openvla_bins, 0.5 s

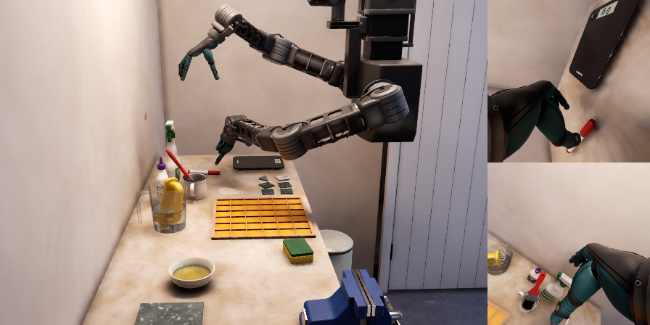R -153 -297 1774, 1 95 30, -100 3 -6, 96, tips 15 -12 123, 21 106 124, 4 106 125, -13 107 122. L -102 -14 2119, -52 79 32, -13 30 -95, 35, tips 15 -12 124, 15 -81 125, 6 -43 74, -10 -40 66. Camera 702, -1 -95 -31

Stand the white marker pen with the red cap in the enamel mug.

128 128 128 128 128 128 255 128 128 128 128 128 128 128 128 128 128 128 128 125 137 129 128 129 128 76 128 125 129 128 132 128 128 128 128 128 128 128
